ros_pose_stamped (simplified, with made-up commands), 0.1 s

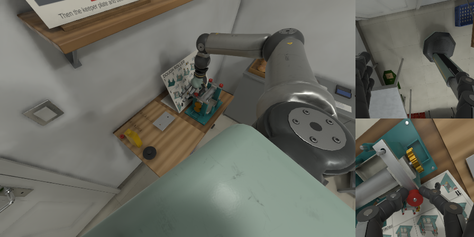R 504 -479 175, -1 0 -100, 23 97 -1, 14, tips 0 -19 145, 23 102 130, 0 13 149, -23 104 128. L 291 470 578, 0 -2 -100, 0 -100 2, 126, tips 0 76 145, 23 -74 147, 0 -74 147, -23 -74 147. Base. Head -36 56. Camera 106 -40 768, 45 -33 -83, -59 -81 0
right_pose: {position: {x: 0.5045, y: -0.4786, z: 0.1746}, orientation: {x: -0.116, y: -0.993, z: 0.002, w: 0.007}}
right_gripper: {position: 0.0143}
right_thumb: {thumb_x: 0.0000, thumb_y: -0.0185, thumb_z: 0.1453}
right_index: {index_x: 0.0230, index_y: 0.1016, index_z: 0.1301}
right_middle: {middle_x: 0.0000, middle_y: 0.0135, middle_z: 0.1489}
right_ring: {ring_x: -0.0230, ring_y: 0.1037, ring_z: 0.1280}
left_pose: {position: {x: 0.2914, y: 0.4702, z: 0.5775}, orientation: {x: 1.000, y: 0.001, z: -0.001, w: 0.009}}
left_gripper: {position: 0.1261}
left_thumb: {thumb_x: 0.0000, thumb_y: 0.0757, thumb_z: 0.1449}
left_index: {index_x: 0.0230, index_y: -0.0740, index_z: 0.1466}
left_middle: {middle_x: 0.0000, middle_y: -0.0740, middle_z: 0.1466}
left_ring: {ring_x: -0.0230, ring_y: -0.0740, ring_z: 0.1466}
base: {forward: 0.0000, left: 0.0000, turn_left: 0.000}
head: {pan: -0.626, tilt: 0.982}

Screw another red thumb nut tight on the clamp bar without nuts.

right_pose: {position: {x: 0.5139, y: -0.4800, z: 0.1746}, orientation: {x: -0.340, y: -0.940, z: 0.002, w: -0.002}}
right_gripper: {position: 0.0015}
right_thumb: {thumb_x: 0.0000, thumb_y: -0.0158, thumb_z: 0.1442}
right_index: {index_x: 0.0230, index_y: 0.1028, index_z: 0.1287}
right_middle: {middle_x: 0.0000, middle_y: 0.0049, middle_z: 0.1469}
right_ring: {ring_x: -0.0230, ring_y: 0.1032, ring_z: 0.1285}
left_pose: {position: {x: 0.2936, y: 0.4702, z: 0.5768}, orientation: {x: 1.000, y: 0.002, z: -0.001, w: 0.009}}
base: {forward: -0.0001, left: 0.0000, turn_left: 0.000}
head: {pan: -0.623, tilt: 0.981}
